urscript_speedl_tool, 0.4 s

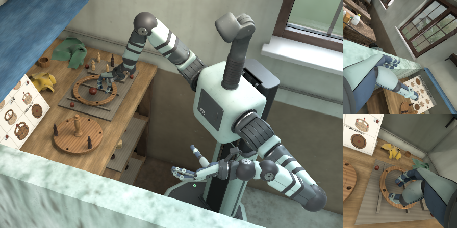R -187 1419 1513, -21 96 -20, -70 -1 71, 30, tips 13 18 105, 20 61 105, 6 61 106, -8 34 55. L 145 1107 879, -80 -10 59, 60 -25 76, 81, tips 13 10 103, 18 -89 104, 3 -89 105, -11 -90 102. Base. Camera 1553, 7 72 70, 100 -9 0

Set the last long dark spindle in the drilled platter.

speedl(in_tool([-0.175, 0.151, -0.059, -0.15, 0.04, 0.51]), a=5) # right
rq_move(161) # right
set_thumb([0.000, 0.000, 0.000]) # right
set_index([0.000, 0.000, 0.000]) # right
set_middle([0.000, 0.000, 0.000]) # right
set_ring([0.000, 0.000, 0.000]) # right
speedl(in_tool([0.000, 0.000, 0.000, 0.00, 0.00, 0.00]), a=5) # left
rq_move(0) # left
set_thumb([0.000, 0.000, 0.000]) # left
set_index([0.000, 0.000, 0.000]) # left
set_middle([0.000, 0.000, 0.000]) # left
set_ring([0.000, 0.000, 0.000]) # left
set_base([0.000, 0.000, 0.000])
